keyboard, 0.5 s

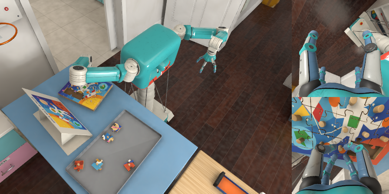R -360 1221 1014, -1 100 1, -54 -2 84, 27, tips 0 -20 123, 20 0 123, 0 20 123, -19 0 123. L 487 1066 1040, 0 100 0, -65 0 -76, 126, tips 0 73 123, 73 0 123, 0 -73 123, -73 0 123. Base. Camera 1277, 4 82 58, 100 -5 0

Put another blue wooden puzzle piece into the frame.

R> r16 s59 q1
